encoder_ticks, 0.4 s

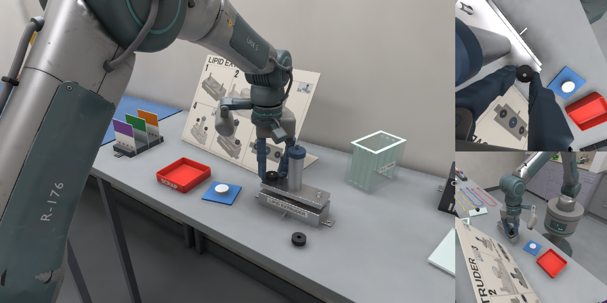R joints 16 34 85 0 61 -28, 618 -166 73, 0 0 -100, -22 98 0, 28. Torso joints 32. Camera -7 -267 473, 84 26 -47, 28 -96 -4
2227,2437,3014,2048,2740,1727,28,32

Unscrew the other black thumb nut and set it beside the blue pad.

2231,2417,3048,2044,2722,1199,17,32
